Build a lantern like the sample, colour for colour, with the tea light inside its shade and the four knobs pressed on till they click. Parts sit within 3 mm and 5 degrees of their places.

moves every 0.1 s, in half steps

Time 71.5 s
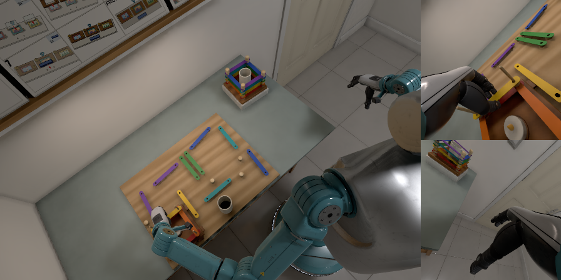C563 R626724407500600500469500595096t515488623i521606624m504606625e672722345 L423748292498600503561504421016t515469625i522439625m504439626e502697241

L502468501500502500500i500498500
L504446505500510500500t500502500i500498500m500498500
L507434507500518500500t500503500i500497500m500497500
L511434512500528500500t500503500i500496500m500495500
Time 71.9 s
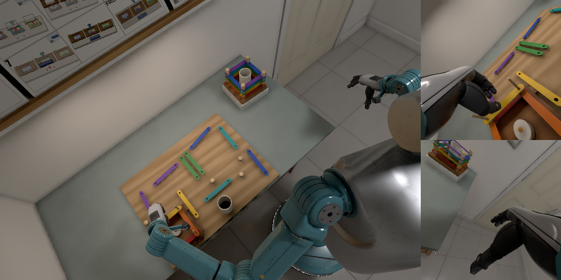C563 R626724407500600500469500595096t515488623i521606624m504606625e672722345 L424736293498600504554504416021t515472624i522436625m504436625e500693239

L515446514500534500500
L515460517500536500500t500502500m500497500
L516470515500536500500i500499500
L515476517500536500500
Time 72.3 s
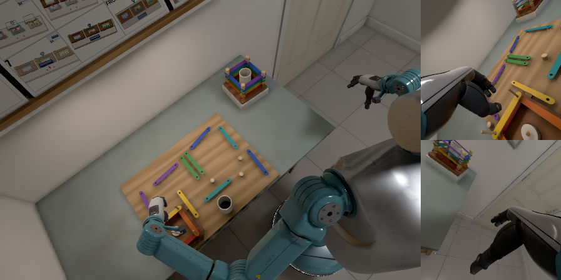C563 R626724407500600500469500595096t515488623i521606624m504606625e672722345 L427728296498600504529505404027t515474624i522433625m504432625e496689239

L515482517500536500500
L516486515499536497500
L516488515499536497500
L515492517500536500500
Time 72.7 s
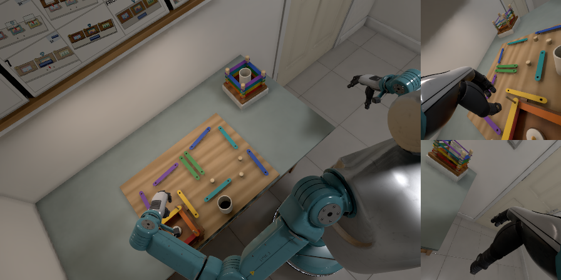C563 R626724407500600500469500595096t515488623i521606624m504606625e672722345 L431725300500600504502504400027t515474624i522433625m504432625e492686242

L515494517500536500500
L515498517500536500500e477480514
L514500516500536500500
L516502515500536500500
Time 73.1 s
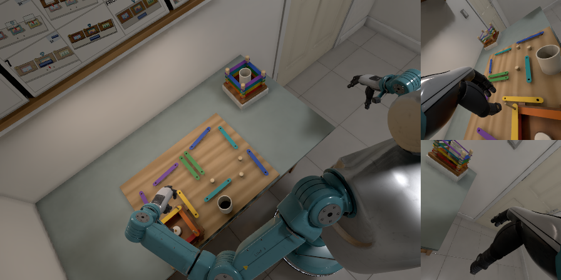C563 R626724407500600500469500595096t515488623i521606624m504606625e672722345 L434725303501600504475504403027t515474624i522433625m504432625e487683245

L516504515500536500500
L516508515498536499500
L515512517498536499500
L515516517500536500500
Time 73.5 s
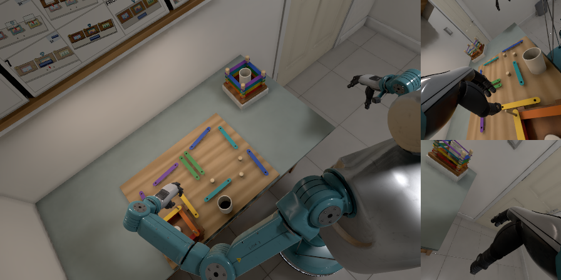C563 R626724407500600500469500595096t515488623i521606624m504606625e672722345 L438727307502600503450504414027t515474624i522433625m504432625e482680250

L515520517500536500500
L516528515500536500500
L515538517500536500500
L515558514500534500500
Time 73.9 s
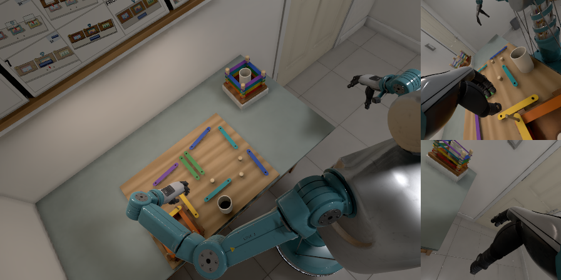C563 R626724407500600500469500595096t515488623i521606624m504606625e672722345 L441734310503600503428504431027t515474624i522433625m504432625e479679257

L513574513500528500500
L509580508500516500500
L503574502500506500500
L500558500
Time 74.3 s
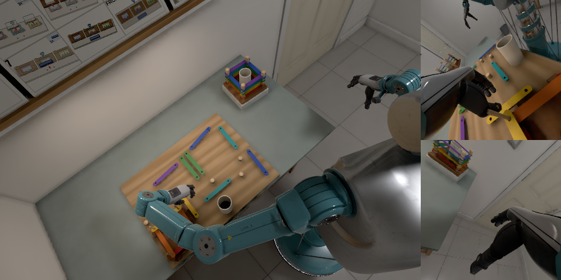C563 R626724407500600500469500595096t515488623i521606624m504606625e672722345 L443750311504600503421505439027t515474624i522433625m504432625e478684265

L499538502
L500520500
hold
hold
hold
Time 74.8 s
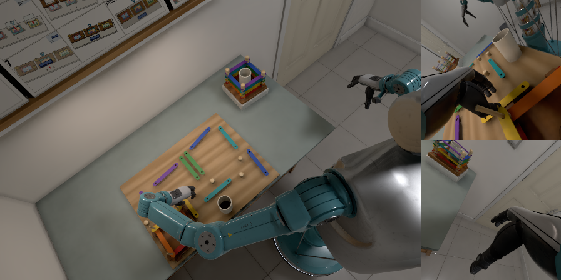C563 R626724407500600500469500595096t515488623i521606624m504606625e672722345 L443754312503600503421504438027t515474624i522433625m504432625e478686267

hold
L500510500
L500518500
L500518500
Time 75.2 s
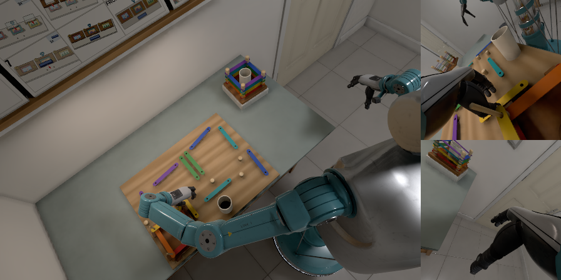C563 R626724407500600500469500595096t515488623i521606624m504606625e672722345 L443756312503600503421504438027t514474624i522433625m504432625e478687268

L500512500t501500500
L503506502
L508504505
L513506509
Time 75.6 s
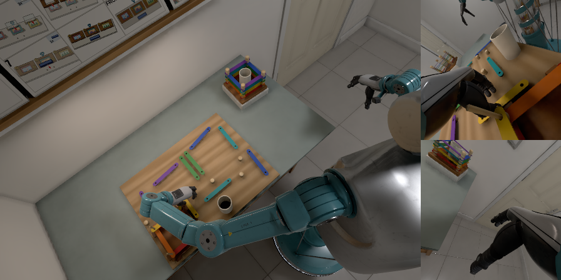C563 R626724407500600500469500595096t515488623i521606624m504606625e672722345 L443757312503600502421504438028t515476624i522433625m504432625e479688269

L518510512
L524510515
L524510515t501493499e507502490
L515500510t502490499
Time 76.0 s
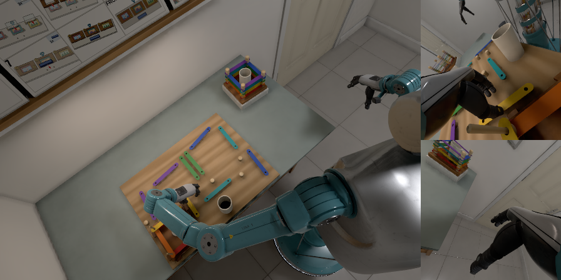C563 R626724407500600500469500595096t515488623i521606624m504606625e672722345 L447757315502600502421503438034t514481625i522433625m504432625e480688266

L505488503t502488499
L495482497501500498500t502491499
L490482493t500498500
L494490494t499502500
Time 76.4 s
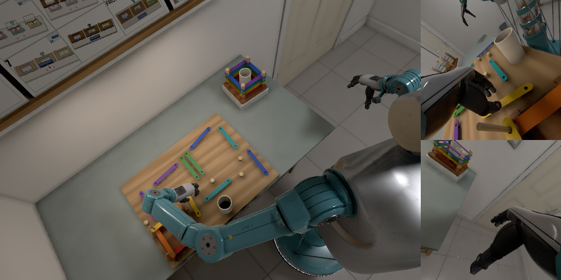C563 R626724407500600500469500595096t515488623i521606624m504606625e672722345 L446754314503600502421504438024t516471624i522433625m504432625e479686265

L497496498t499503500
Lt499503500
hold
hold
L506510499500514500500
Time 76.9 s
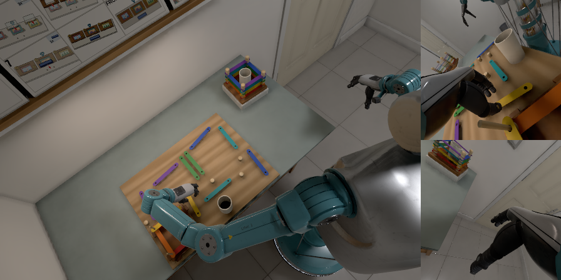C563 R626724407500600500469500595096t515488623i521606624m504606625e672722345 L446754314503600502421504438027t515474624i522433625m504432625e479686265

L508520498500526500500
L506518499500520500500
L503512499
L506506502
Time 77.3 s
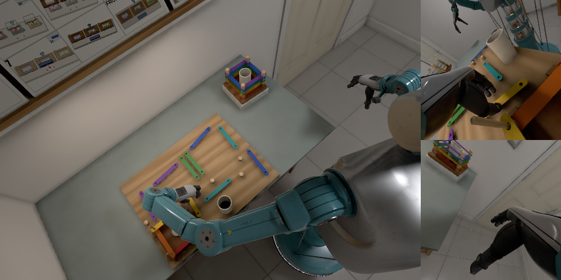C563 R626724407500600500469500595096t515488623i521606624m504606625e672722345 L447757314503600502414504449027t515474624i522433625m504432625e479688269

L508504505
L508504505
L509506504t500498500
L509508504
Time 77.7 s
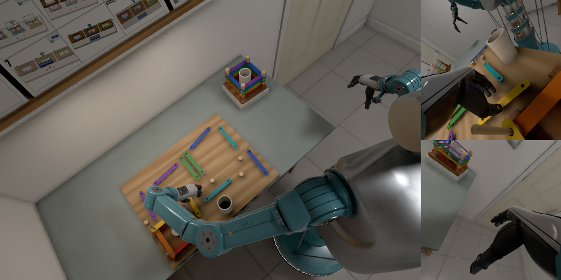C563 R626724407500600500469500595096t515488623i521606624m504606625e672722345 L448757315502600502414503449030t515477624i522433625m504432625e479688268

L511506505t500496500
L508498503t501494500
L502488501
L493482496t501494499
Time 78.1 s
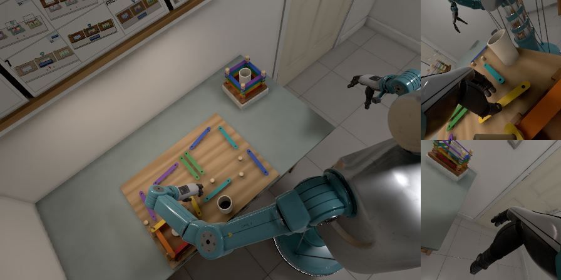C563 R626724407500600500469500595096t515488623i521606624m504606625e672722345 L449756315503600502414503449026t515474625i522433625m504432625e479687267

L488484492t500499500
L492492495t500502500
hold
hold
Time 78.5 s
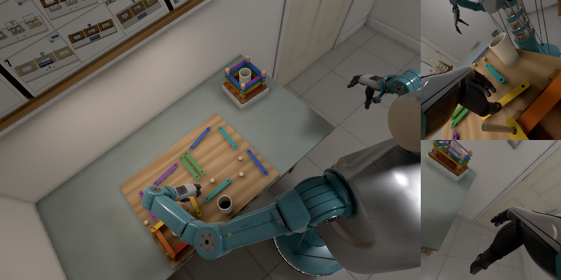C563 R626724407500600500469500595096t515488623i521606624m504606625e672722345 L448754314503600502414504449027t515474625i522433625m504432625e479686267

hold
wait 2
L490516501500504500500
L483530504500508500500
L488526504500508500500
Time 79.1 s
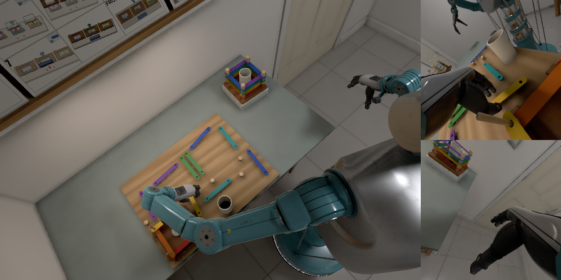C563 R626724407500600500469500595096t515488623i521606624m504606625e672722345 L446757314503600502413504451027t515474625i522433625m504432625e478688272

L496516502
hold
hold
hold
Lt500497500i499503500m500503500
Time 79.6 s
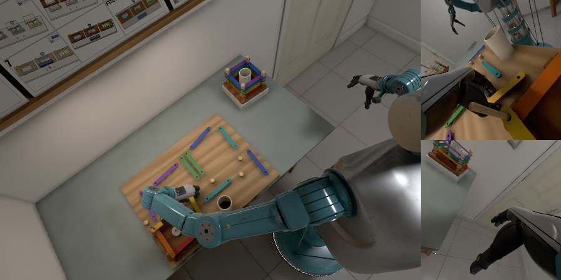C563 R626724407500600500469500595096t515488623i521606624m504606625e672722345 L445759315503600502412504453027t515474625i522433625m504432625e478689275

Lt500494500i499505500m500505500
Li500505500m500505500
Lt500495500i500505500m500505500
Lt500499500i500501500m500501500
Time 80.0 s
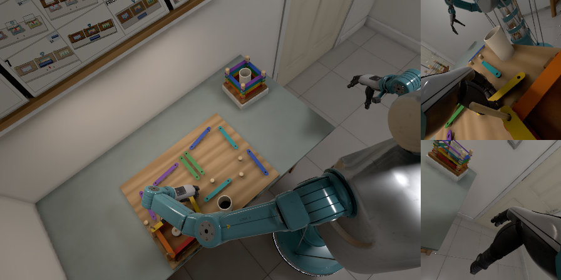C563 R626724407500600500469500595096t515488623i521606624m504606625e672722345 L445759315503600502412504453017t515469625i521438626m504437626e478689275

Lt500497499i500502499m500501499
hold
Lt500495499i500503500m500502500
Li500503500m500502500
